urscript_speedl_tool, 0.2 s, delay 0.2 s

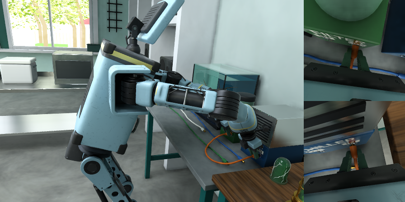R 549 559 916, 47 87 12, 26 0 -97, 17. L 492 558 1148, 47 87 14, 27 1 -96, 17. Base. Camera 1415, 2 31 95, 100 -6 0

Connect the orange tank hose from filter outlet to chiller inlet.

speedl(in_tool([-0.015, 0.000, -0.007, 0.00, 0.00, 0.00]), a=5) # right
rq_move(255) # right
speedl(in_tool([-0.012, 0.002, -0.007, 0.00, 0.00, 0.00]), a=5) # left
rq_move(255) # left
set_base([0.002, 0.000, 0.00])
